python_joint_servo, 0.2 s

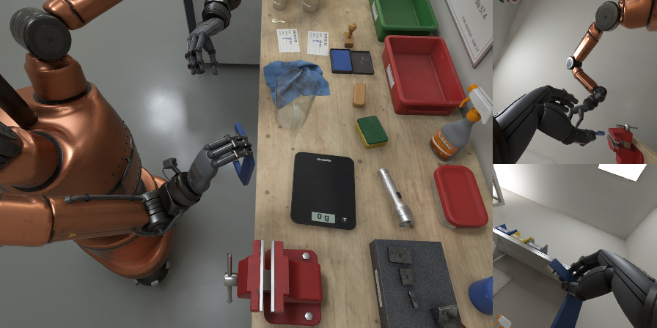R joints 41 37 28 116 -56 -82 1, 568 -187 325, 86 50 -7, 10 -4 99, 13, tips 14 27 104, 19 52 105, 3 53 105, -10 47 101. L joints 49 68 84 91 -5 62 -108, 471 37 291, 17 -77 -62, 51 60 -61, 55, tips 13 -5 104, 17 -73 105, 3 -73 105, -10 -74 102. Torso joints 177. Camera 590 -508 822, -2 50 -87, 100 4 0
right.servo_j([0.707, 0.649, 0.494, 2.026, -0.972, -1.424, 0.020])
right.gripper.move(0.013)
right.move_thumb(0.014, 0.027, 0.104)
right.move_index(0.019, 0.052, 0.105)
right.move_middle(0.003, 0.053, 0.105)
right.move_ring(-0.010, 0.047, 0.101)
left.servo_j([0.847, 1.178, 1.465, 1.583, -0.085, 1.082, -1.881])
left.gripper.move(0.055)
left.move_thumb(0.013, -0.005, 0.104)
left.move_index(0.017, -0.073, 0.105)
left.move_middle(0.003, -0.073, 0.105)
left.move_ring(-0.010, -0.074, 0.102)
torso.move(0.177)

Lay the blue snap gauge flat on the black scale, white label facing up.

right.servo_j([0.700, 0.614, 0.509, 2.025, -1.075, -1.391, 0.172])
right.gripper.move(0.000)
right.move_thumb(0.017, 0.062, 0.084)
right.move_index(0.016, 0.030, 0.095)
right.move_middle(0.004, 0.042, 0.100)
right.move_ring(-0.010, 0.045, 0.101)
left.servo_j([0.837, 1.239, 1.499, 1.545, -0.096, 1.148, -1.977])
left.gripper.move(0.053)
left.move_thumb(0.013, -0.007, 0.104)
